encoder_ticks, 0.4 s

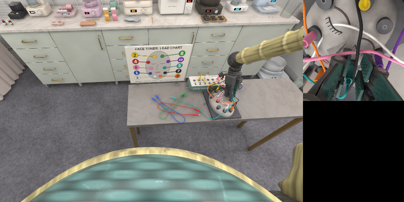R joints 116 39 17 88 -60 -59 168, 711 -507 95, -28 -17 -94, 55 -83 -1, 18. Torso joints 788. Base. Camera 125 -1 808, 60 0 -80, 0 -100 0
3370,2492,2243,3045,1366,1372,3961,18,788,0,0,2048

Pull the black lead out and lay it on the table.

3371,2493,2246,3046,1364,1369,3962,0,789,0,0,2048
